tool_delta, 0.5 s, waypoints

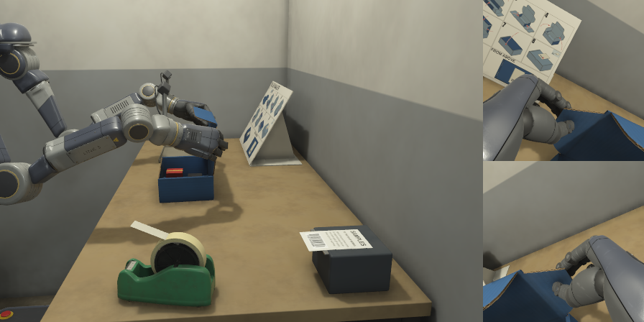R -68 254 1068, 28 47 84, 95 0 -32, 2, tips 15 36 124, 24 52 126, 7 53 126, -10 40 66, -21 39 60. L -112 252 1365, 53 47 -70, -80 0 -61, 2, tips 15 -37 125, 24 -53 126, 7 -55 126, -10 -40 66, -22 -39 60. Base. Camera 422, 0 27 96, 100 1 0

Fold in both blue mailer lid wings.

R501484498466500518498t501513496i498495497m499493496r500500496l501501496 L499519498536500481498t502484495i499504497m499508496r500500494l501500496 B500500500
